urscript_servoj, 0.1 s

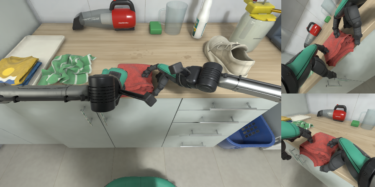R joints 67 58 -81 120 45 -31 73, 471 -31 901, -3 59 -81, 97 22 13, 83, tips 15 -2 124, 24 96 125, 6 96 125, -10 41 66, -21 39 60. L joints 78 44 -90 133 22 -91 77, 436 79 911, 22 17 -96, -97 15 -19, 83, tips 15 3 125, 23 -96 125, 7 -95 125, -10 -41 66, -21 -39 59. Torso joints 249. Base. Head 0 46. Camera 130 0 1293, 61 0 -80, 0 -100 0
servoj([1.1721, 1.0152, -1.4119, 2.0928, 0.7912, -0.5436, 1.2745]) # right
rq_move(34) # right
set_thumb([0.015, -0.002, 0.124]) # right
set_index([0.024, 0.096, 0.125]) # right
set_middle([0.006, 0.096, 0.125]) # right
set_ring([-0.010, 0.041, 0.066]) # right
set_little([-0.021, 0.039, 0.060]) # right
servoj([1.3616, 0.7736, -1.5746, 2.3278, 0.3806, -1.5961, 1.3426]) # left
rq_move(34) # left
set_thumb([0.015, 0.003, 0.125]) # left
set_index([0.023, -0.096, 0.125]) # left
set_middle([0.007, -0.095, 0.125]) # left
set_ring([-0.010, -0.041, 0.066]) # left
set_little([-0.021, -0.039, 0.059]) # left
set_torso([0.249])
set_base([0.000, 0.000, 0.0000])
set_head([0.0011, 0.8013])

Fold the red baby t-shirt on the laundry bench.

servoj([1.1730, 1.0143, -1.4123, 2.0917, 0.7929, -0.5447, 1.2742]) # right
rq_move(33) # right
set_thumb([0.015, -0.002, 0.125]) # right
set_index([0.023, 0.096, 0.126]) # right
set_middle([0.006, 0.097, 0.125]) # right
set_ring([-0.010, 0.040, 0.067]) # right
servoj([1.3553, 0.7725, -1.5815, 2.3262, 0.3720, -1.5954, 1.3472]) # left
rq_move(33) # left
set_thumb([0.015, 0.003, 0.124]) # left
set_middle([0.007, -0.096, 0.125]) # left
